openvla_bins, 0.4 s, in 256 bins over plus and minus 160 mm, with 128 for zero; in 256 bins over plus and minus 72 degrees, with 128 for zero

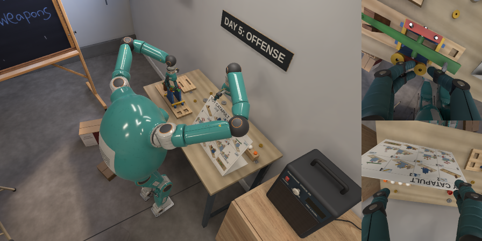R 259 -92 1235, 0 66 75, -64 -58 51, 126, tips 0 -75 146, 12 74 147, -12 74 147. L -67 -236 1580, -1 64 76, 77 49 -40, 22, tips 0 20 145, 12 -20 147, -12 -19 146. Base. Camera 1204, -1 -66 -75

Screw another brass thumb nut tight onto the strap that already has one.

128 128 128 128 128 128 255 128 128 128 128 128 128 128 128 128 127 129 128 128 173 179 5 128 126 126 128 129 127 128 128 127 128 128 128
